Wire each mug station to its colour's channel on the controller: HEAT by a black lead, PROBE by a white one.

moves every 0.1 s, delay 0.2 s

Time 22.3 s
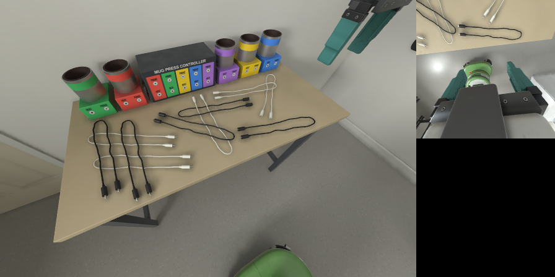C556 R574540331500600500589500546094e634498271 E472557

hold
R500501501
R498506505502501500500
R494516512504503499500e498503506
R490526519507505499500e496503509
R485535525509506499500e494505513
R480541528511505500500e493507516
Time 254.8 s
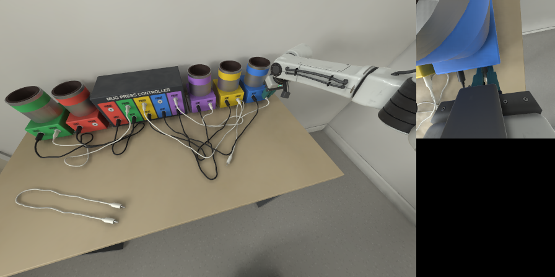C554 R575615398492594533597500524012e599542296 E486554

R499499500502500501511
hold
hold
hold
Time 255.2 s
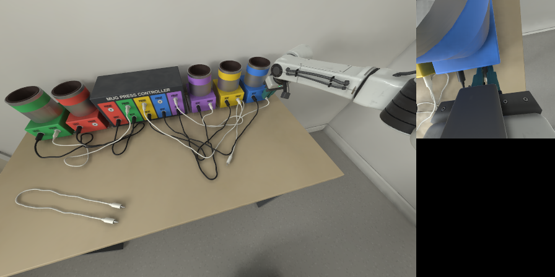C554 R574615398492594534597500524012e600542296 E486554

R500498499
R501499499501500500500
R501498499
R500491493
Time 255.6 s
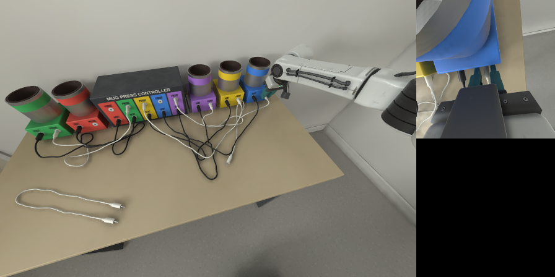C554 R574614398492593535597500524023e600542295 E486554

R500481485500499500500
R493475472500496500500
R484477461500492500500e532483479
R477486456500482500500e529486479
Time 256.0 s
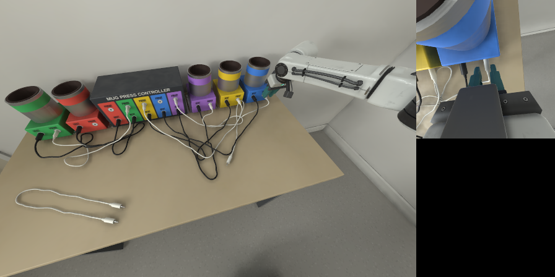C554 R573608392491593535596500526023e608539291 E486554

R474495457500473500500e522493483
R474501461499468501500e516498486
R476501466499466501500
R478501469499465500500
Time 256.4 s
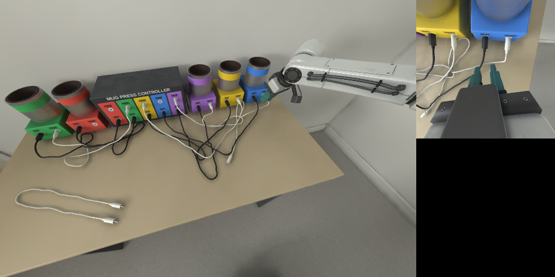C554 R563604374480593530583499556023e618535283 E486554

R479501470500465500500
R479500470500465501500e503500497
R479500470500465501500e501499499
R479501470499465500500e496500504
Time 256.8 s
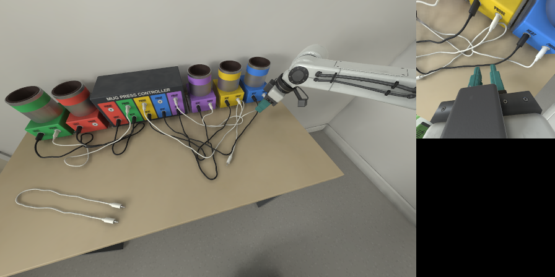C554 R554605362468593517545499589023e620535281 E486554

R479501470499466500500e494502506
R479501470500466500500e493503507
R480500471500465500500e492504507
R480500471500465500500e490501509
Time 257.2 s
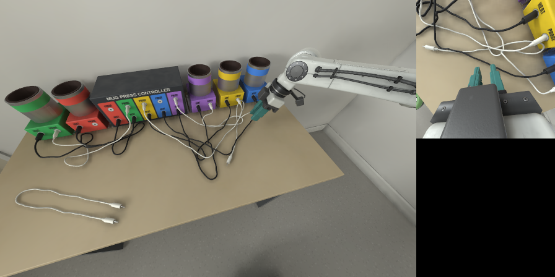C554 R545605349463593499497500600023e619535282 E486554

R480501470499466500500e489500510
R480501470499466500500e487502511
R480500470500466501500e484501513
R478500468500466501500
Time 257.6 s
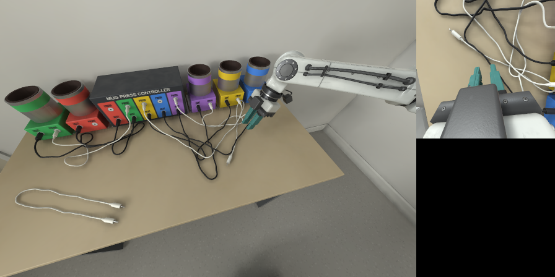C554 R537605337468593482450500586023e614536286 E486554

R476501466500467500500
R474502463499472500500
R474503462499479500500e486501510
R479507469500487500500
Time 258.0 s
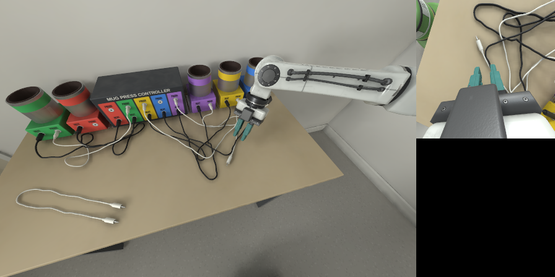C554 R527607323479593469416500555023e608538291 E486554

R486509479500494500500
R493506489
hold
hold
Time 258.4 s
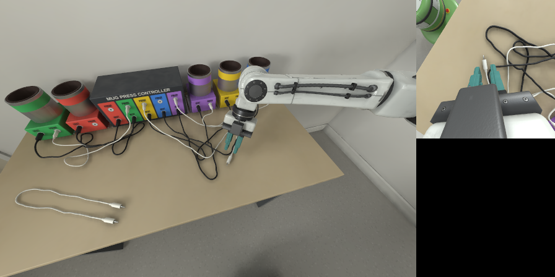C554 R520609314483593467410500544023e605539293 E486554

R500500500
hold
R500504498500501500497
R502512495
R502519494500502500500
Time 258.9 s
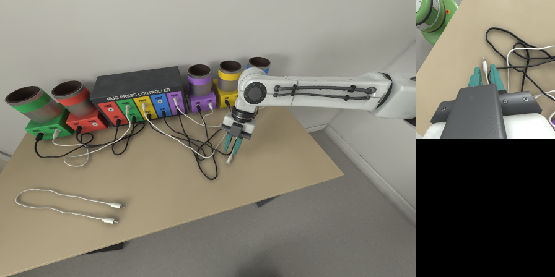C554 R520610313483593467411500545023e605539293 E486554

R500522495500502500500
R499522497500502500500e499509499
R500519499e498507500
R501514501
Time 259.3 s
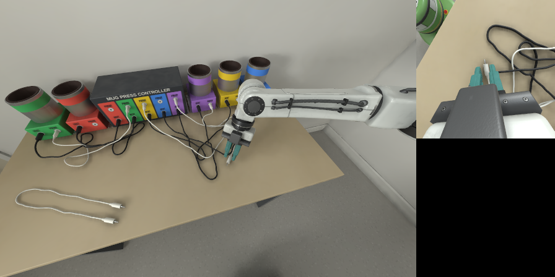C554 R520618311482592467412500547020e605544292 E486554

R501509502
R502505503
R502502504
R502500503
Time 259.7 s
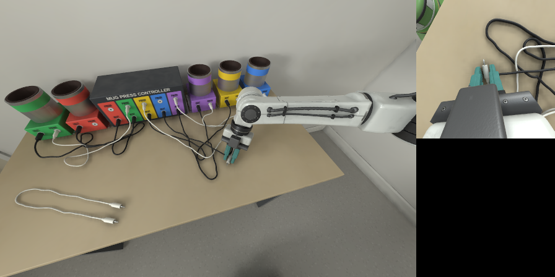C554 R521623312482593467412500547020e605546292 E486554

hold
hold
R500499500500500500480
hold
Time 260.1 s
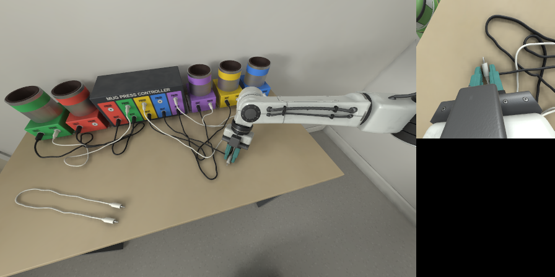C554 R521623313482593467412500547020e605546292 E486554

hold
R500500500
hold
hold
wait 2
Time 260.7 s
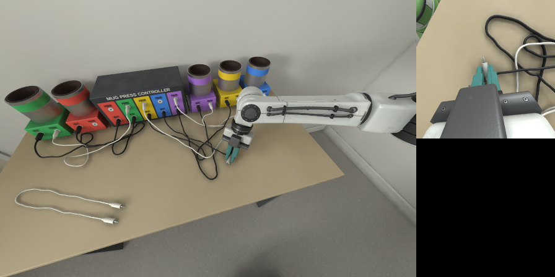C554 R521623313482593467412500547012e605546292 E486554

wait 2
R494491495
R485482490
R469475486501502499500
R456475486500506500500e476490516
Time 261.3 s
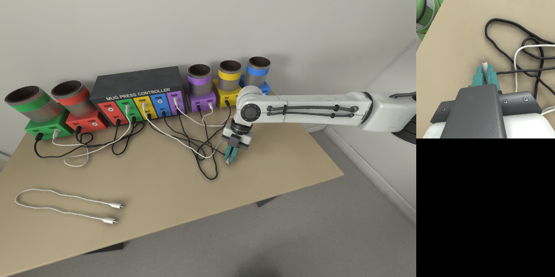C554 R518619311482593467412500547012e604545293 E486554

R449478490500515500500
R450482496500525500500
R457485503500532500500
R464486508501535500500
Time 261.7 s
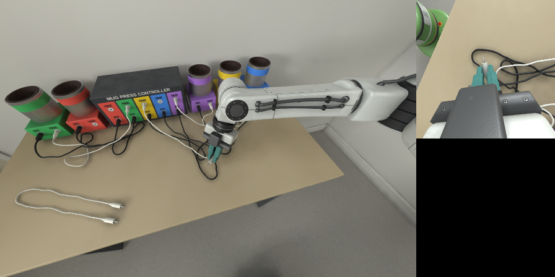C554 R499610307477593472423500564012e594542299 E486554

R469487511501536500500e490497505
R471487513500536500500e489498505
R473487516500536500500e485499506
R473487517500536500500e481499507
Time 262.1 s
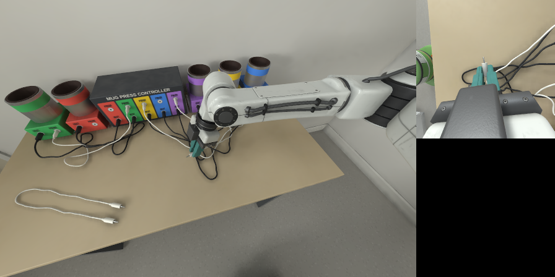C554 R485605312467593487464500593012e589542301 E486554

R474487518501536500500
R475488520501536500500
R476489521500536500500
R476490522499536499500
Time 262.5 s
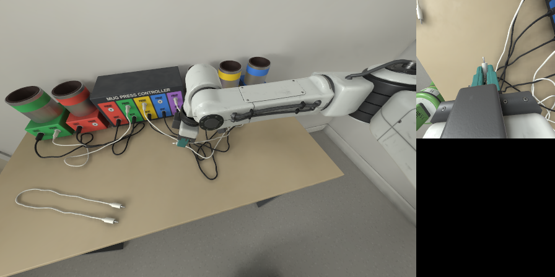C554 R474600319465593506515500599012e580542304 E486554

R477490523500536499500e465496508
R479492525500536499500e464494507
R481492527500536500500
R481494528500535500500
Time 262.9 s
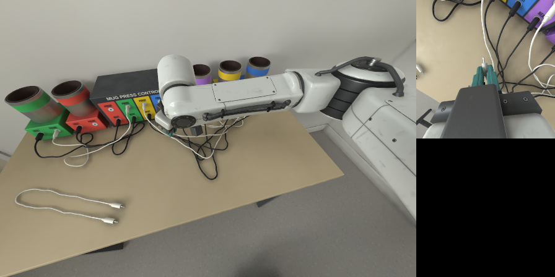C554 R465596329473594521562500579012e566541308 E486554

R481497533500534500500
R481500538500533500500e456496500
R481504544500526500500
R482508546501517500500
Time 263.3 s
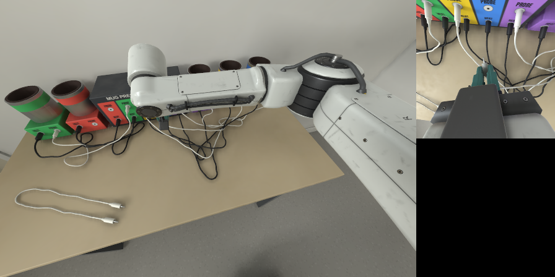C554 R457595343487594530592500540012e549541308 E486554

R487511539501509500500
R492510528
R496505515
hold
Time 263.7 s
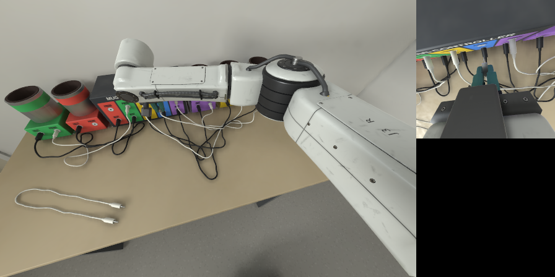C554 R452599359493594532597499524012e535542307 E486554

hold
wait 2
R500500503501500501500
R499500505
R499500506501500501500
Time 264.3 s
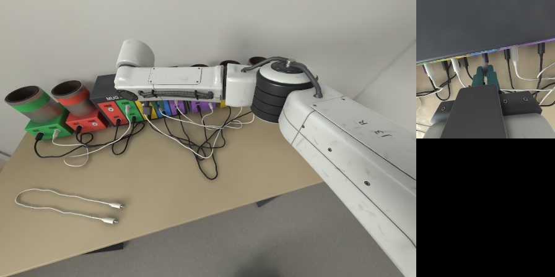C554 R451599360492594533597500524012e535542307 E486554

R498499505
R499499505
R499499505e496495500
R498500507
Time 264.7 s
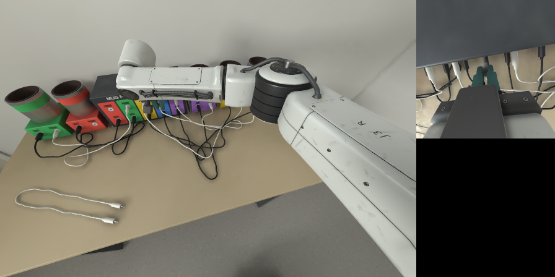C554 R451599363491594534597500524012e534542306 E486554

R498500509
R497500510
R497500510
R497500511
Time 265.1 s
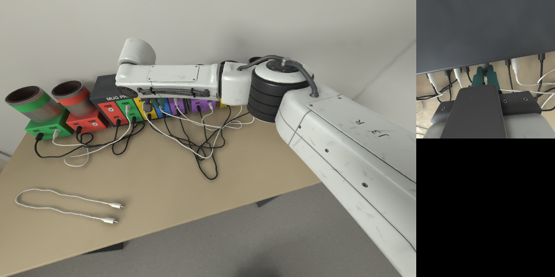C554 R450599365491594534597500524012e531541306 E486554

R497499513
hold
R497499511
hold
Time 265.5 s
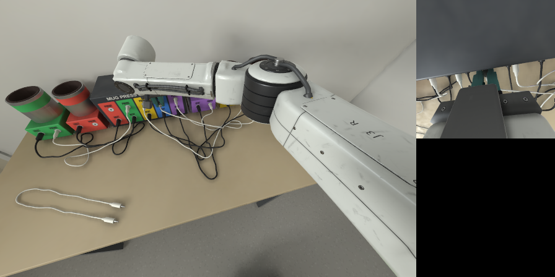C554 R450599367493595531597500524012e528541305 E486554

R497499510
R498499507
R499499504
hold
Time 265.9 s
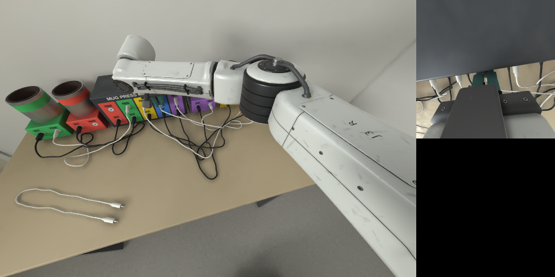C554 R450599367493595531597500524012e529541305 E486554

R499499504503500501500
hold
hold
R499499505500500500500
R499499505497500500500
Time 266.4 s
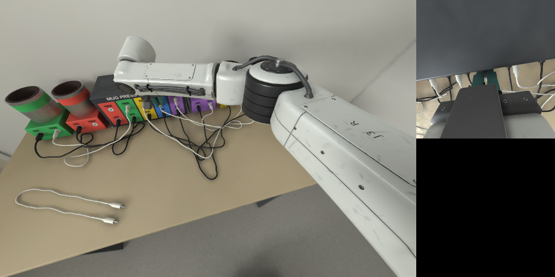C554 R450599367492594533597500524012e530541305 E486554

R498499509
R497499513
R497499514
R497498513
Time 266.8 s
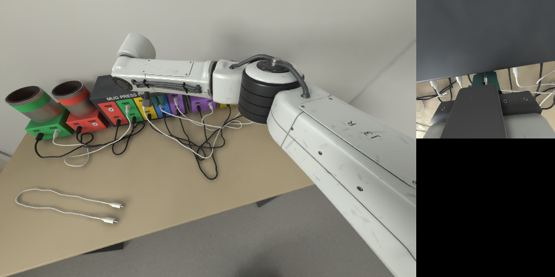C554 R450600367493596528597500525012e526541305 E486554

hold
R497498512504500502500
R498498508
R499498505
hold
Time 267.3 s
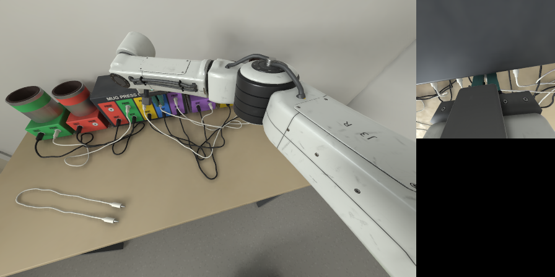C554 R450600367494596526597499525012e525541305 E486554

R499498505
hold
hold
R500498502
R500498500503500501511
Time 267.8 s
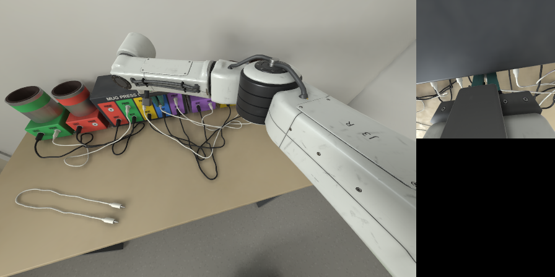C554 R450600367493596527597500525012e527541305 E486554

R500498499
hold
hold
R501499499500500500500
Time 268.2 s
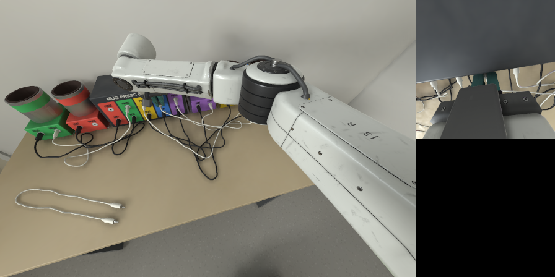C554 R450599367492595530597500525020e528541305 E486554

R503490493e509493503
R507481486500499500500e519488506
R517477475500493500500e536488510
R525481468500486500500
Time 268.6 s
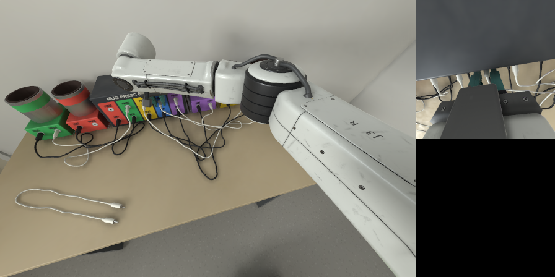C554 R450596365492595530597500525023e532539306 E486554

R528489469500476500500
R525498473500469500500
R522504478500465500500e544504500
R519504482499464500500e536500499
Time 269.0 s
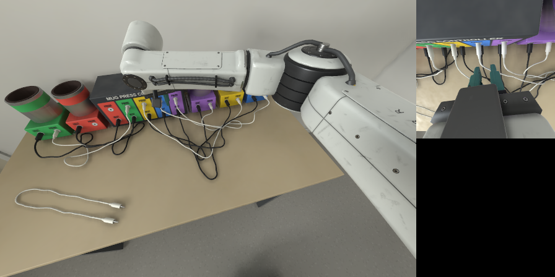C554 R460590353485595528588500548023e553538309 E486554

R516503485499463500500
R515502486500463500500
R514502486500464501500
R514502486500464501500e519500497
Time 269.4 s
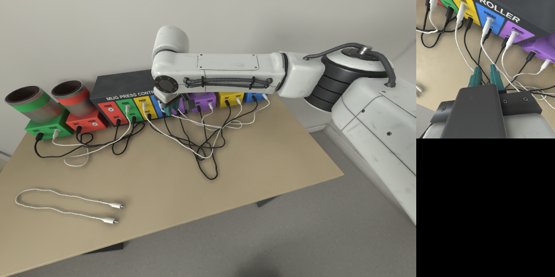C554 R467591345473595517552500585023e566539308 E486554

R514502486500464500500e516498497
R515502486500464500500e511499498
R514503486499464500500e508502498
R514502487500463501500e505501499
